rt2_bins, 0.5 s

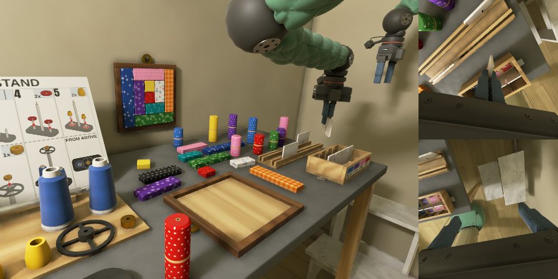R 545 -456 288, 0 0 -100, 0 -100 0, 110. L 612 -184 143, 1 0 -100, -77 -64 0, 3. Base. Camera 232 692 317, 72 -63 -29, -65 -76 5

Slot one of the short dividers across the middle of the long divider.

0 128 128 128 128 128 128 0 105 143 128 127 130 203 255 128 128 128
